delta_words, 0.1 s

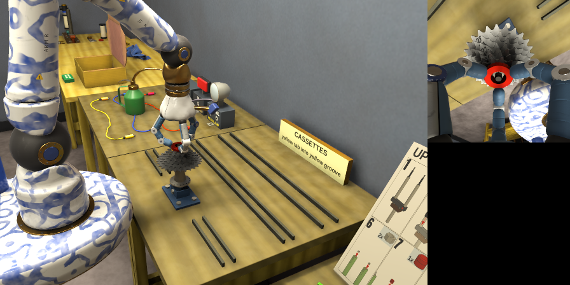R -84 444 823, 0 100 0, -62 0 -79, 34, tips 0 -26 132, 21 12 132, -22 13 132. Base. Camera 603, 1 46 89, 100 -2 0

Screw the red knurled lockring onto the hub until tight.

R right 0 tipaway 0 open 3t500498500i501501500m499501500 B500500500
